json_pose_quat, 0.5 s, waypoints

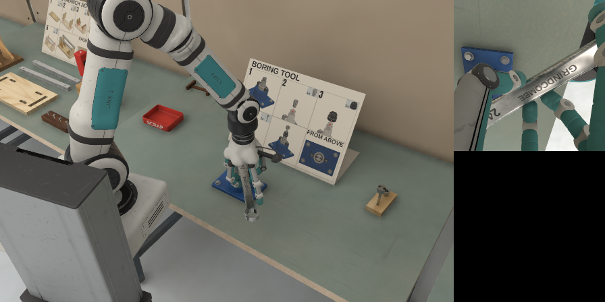R 356 -233 961, 0 0 -100, -48 88 0, 25, tips 0 -19 146, 89 -29 145, 13 17 147, -11 17 146, -100 -33 140. Base. Camera -519 -583 1864, 70 32 -64, 38 -92 -5
{"arm": {"position": [0.356, -0.233, 0.961], "rotation": [0.001, -0.247, 0.969, 0.001], "gripper": 0.025, "thumb": [0.000, -0.019, 0.146], "index": [0.089, -0.029, 0.145], "middle": [0.013, 0.017, 0.147], "ring": [-0.011, 0.017, 0.146], "little": [-0.100, -0.033, 0.140]}, "base": [0.000, 0.000, 0.000]}

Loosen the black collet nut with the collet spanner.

{"arm": {"position": [0.336, -0.257, 0.961], "rotation": [0.001, -0.253, 0.967, 0.000], "gripper": 0.010, "thumb": [0.000, -0.009, 0.141], "middle": [0.011, 0.007, 0.142], "ring": [-0.010, 0.007, 0.142], "little": [-0.101, -0.033, 0.140]}}
